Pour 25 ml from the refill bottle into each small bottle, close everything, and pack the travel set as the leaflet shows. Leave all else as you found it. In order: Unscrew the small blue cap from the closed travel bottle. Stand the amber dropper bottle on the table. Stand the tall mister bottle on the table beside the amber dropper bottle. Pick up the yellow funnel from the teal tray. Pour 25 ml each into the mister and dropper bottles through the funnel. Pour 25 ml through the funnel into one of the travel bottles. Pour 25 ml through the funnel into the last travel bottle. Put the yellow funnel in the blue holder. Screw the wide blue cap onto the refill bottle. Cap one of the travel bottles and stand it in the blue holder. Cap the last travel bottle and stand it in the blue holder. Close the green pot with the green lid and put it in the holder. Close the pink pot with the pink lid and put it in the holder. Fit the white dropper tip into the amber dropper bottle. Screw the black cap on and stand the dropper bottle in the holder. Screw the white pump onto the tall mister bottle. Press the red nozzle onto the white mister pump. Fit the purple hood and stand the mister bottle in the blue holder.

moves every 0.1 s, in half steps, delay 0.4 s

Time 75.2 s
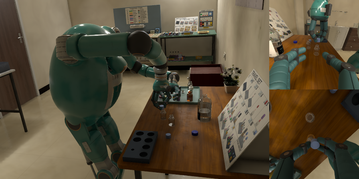C520 R525623529499600499408499462013t500485644i512516646m488514646e502531467 L538623559472515405404500529044t500531645i512470647m488470647e494601656

R487542473500582500500
R489542479500564500500i500476488
R494536487500540500500
R497528494500520500500
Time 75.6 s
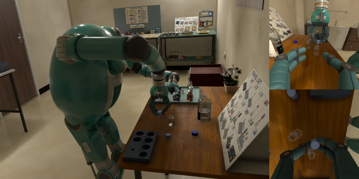C520 R523628523499600500403499523013t500485644i512516646m488514646e499535460 L538623559472515405404500529044t500531645i512470647m488470647e494601656

R498518498
R500508500500502500500
R500504500
hold
